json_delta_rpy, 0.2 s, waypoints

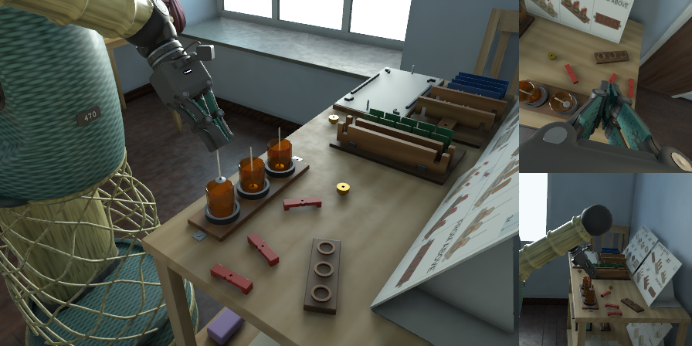R 555 -1 986, 63 -7 -77, -12 -99 0, 2. Camera 954 -481 1343, -45 68 -57, 85 53 -4

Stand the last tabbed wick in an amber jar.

{"arm": {"position": {"x": -2.9, "y": 0.6, "z": -6.2}, "rotation": {"roll": 0.1, "pitch": 0.1, "yaw": -0.2}, "grip": 0.00}}
